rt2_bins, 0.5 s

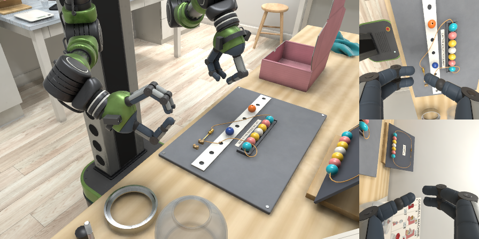R 510 -341 190, 91 41 10, -16 12 98, 12, tips 0 -15 129, 12 14 130, -12 14 131. L 476 -71 135, 0 -3 -100, 97 -25 0, 16, tips 0 17 130, 12 -16 130, -12 -16 131. Base. Camera 805 -717 523, -49 65 -59, 80 60 0

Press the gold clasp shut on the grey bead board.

0 128 128 128 128 128 128 229 128 128 128 128 128 128 128 128 128 126 140 141 129 127 138 223 128 128 128 128 128 128 128 128 128 128 128 128
